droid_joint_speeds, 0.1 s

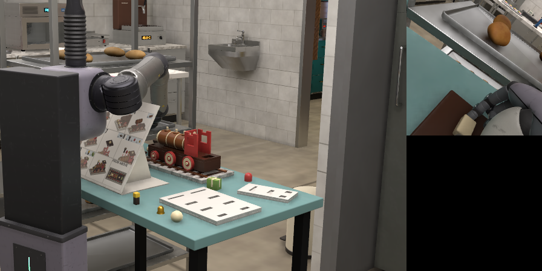R joints 108 -13 20 63 39 -35 -76, 520 143 25, -24 10 -97, 40 92 0, 11, tips 13 22 103, 13 55 105, 5 37 56, -9 34 50. Torso joints 828. Base. Camera -1357 -1273 615, 84 49 -22, 51 -86 2

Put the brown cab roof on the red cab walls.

[0.09, 0.01, 0.01, 0.07, 0.00, -0.01, 0.02, 1.00, -0.001, -0.017, 0.007, -0.003, 0.024, 0.009, 0.000, 0.000, 0.000, 0.000, 0.000, 0.000, 0.000, 0.000, 0.000, 0.00]
